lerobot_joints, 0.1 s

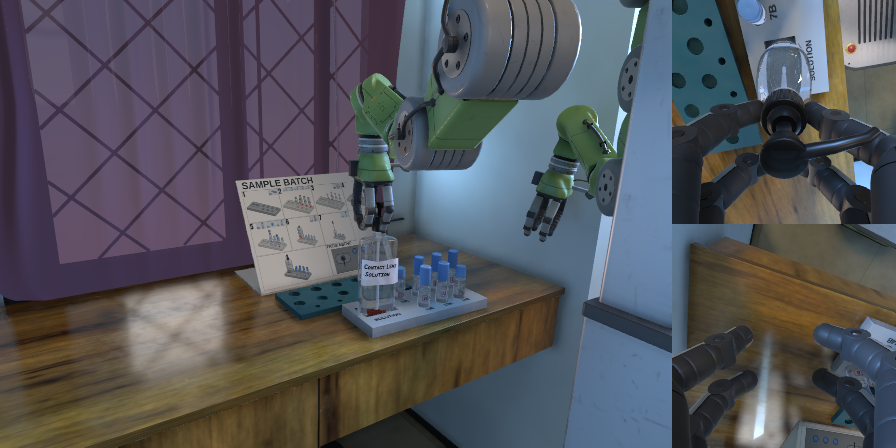R joints 37 -15 15 113 62 -137 -95, 357 -350 921, 18 9 -98, -39 92 1, 41, tips 19 -29 146, 18 29 147, -18 29 146, -18 -29 146. L joints -17 -28 74 60 50 -134 56, 432 86 968, 0 0 -100, -98 20 0, 23, tips 18 19 146, 18 -20 146, -18 -6 141, -18 5 142. Torso joints 826. Base. Camera -331 592 1206, 85 -47 -25, -48 -88 1
{"right_j1.pos": 37.0, "right_j2.pos": -14.8, "right_j3.pos": 14.8, "right_j4.pos": 113.0, "right_j5.pos": 62.4, "right_j6.pos": -136.8, "right_j7.pos": -94.7, "right_grip.pos": 33, "right_thumb_x.pos": 18.7, "right_thumb_y.pos": -28.6, "right_thumb_z.pos": 146.5, "right_index_x.pos": 18.4, "right_index_y.pos": 28.7, "right_index_z.pos": 146.6, "right_middle_x.pos": -18.4, "right_middle_y.pos": 29.0, "right_middle_z.pos": 146.4, "right_ring_x.pos": -18.4, "right_ring_y.pos": -28.5, "right_ring_z.pos": 146.1, "left_j1.pos": -17.4, "left_j2.pos": -28.4, "left_j3.pos": 73.7, "left_j4.pos": 60.4, "left_j5.pos": 49.9, "left_j6.pos": -134.0, "left_j7.pos": 55.9, "left_grip.pos": 18, "left_thumb_x.pos": 18.4, "left_thumb_y.pos": 19.1, "left_thumb_z.pos": 146.0, "left_index_x.pos": 18.4, "left_index_y.pos": -19.9, "left_index_z.pos": 145.7, "left_middle_x.pos": -18.4, "left_middle_y.pos": -5.8, "left_middle_z.pos": 141.5, "left_ring_x.pos": -18.4, "left_ring_y.pos": 5.4, "left_ring_z.pos": 141.6, "t1.pos": 826.3, "forward.pos": 0.0, "left.pos": 0.0, "turn_left.pos": 0.0}

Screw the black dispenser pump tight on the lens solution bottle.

{"right_j1.pos": 37.0, "right_j2.pos": -15.9, "right_j3.pos": 16.8, "right_j4.pos": 111.7, "right_j5.pos": 61.9, "right_j6.pos": -136.1, "right_j7.pos": -95.3, "right_grip.pos": 33, "right_thumb_x.pos": 18.7, "right_thumb_y.pos": -28.3, "right_thumb_z.pos": 145.8, "right_index_x.pos": 18.4, "right_index_y.pos": 28.2, "right_index_z.pos": 146.2, "right_middle_x.pos": -18.4, "right_middle_y.pos": 28.9, "right_middle_z.pos": 146.4, "right_ring_x.pos": -18.4, "right_ring_y.pos": -28.8, "right_ring_z.pos": 146.1, "left_j1.pos": -17.7, "left_j2.pos": -23.9, "left_j3.pos": 67.5, "left_j4.pos": 63.7, "left_j5.pos": 51.8, "left_j6.pos": -136.8, "left_j7.pos": 30.1, "left_grip.pos": 7, "left_thumb_x.pos": 18.3, "left_thumb_y.pos": 1.2, "left_thumb_z.pos": 138.9, "left_index_x.pos": 18.4, "left_index_y.pos": 5.5, "left_index_z.pos": 135.4, "left_middle_x.pos": -18.4, "left_middle_y.pos": 5.0, "left_middle_z.pos": 136.3, "left_ring_x.pos": -18.4, "left_ring_y.pos": -5.4, "left_ring_z.pos": 136.3, "t1.pos": 827.2, "forward.pos": 0.0, "left.pos": 0.0, "turn_left.pos": 0.0}
